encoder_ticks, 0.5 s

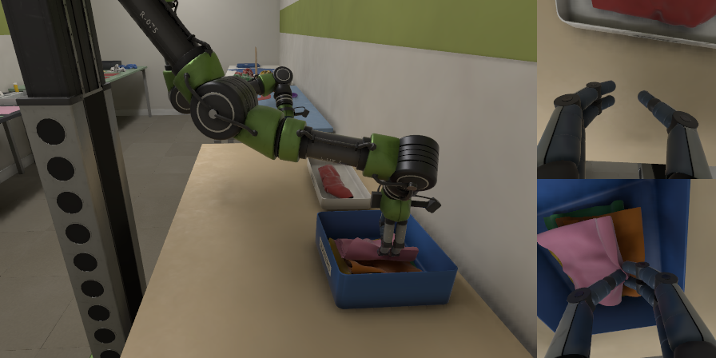R joints 17 31 52 39 -91 79, 630 -319 92, 0 0 -100, -14 -99 0, 0, tips 0 -9 145, 12 3 146, -12 2 146. L joints 17 2 101 41 -106 82, 475 265 132, 9 0 -100, 1 -100 0, 31, tips 0 25 146, 12 -23 146, -12 -23 147. Torso joints 732. Base. Camera 347 -912 524, 5 91 -40, 100 -5 0
2246,2404,2640,2497,1015,2943,0,0,-9,145,12,3,146,-12,2,146,2244,2065,3192,2520,839,2979,31,0,25,146,12,-23,146,-12,-23,147,732,0,0,2048

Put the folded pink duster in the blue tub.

2251,2411,2613,2496,1031,2928,0,0,18,129,12,-19,134,-12,-18,134,2244,2065,3192,2520,839,2979,31,0,24,146,12,-23,146,-12,-23,147,732,0,0,2048
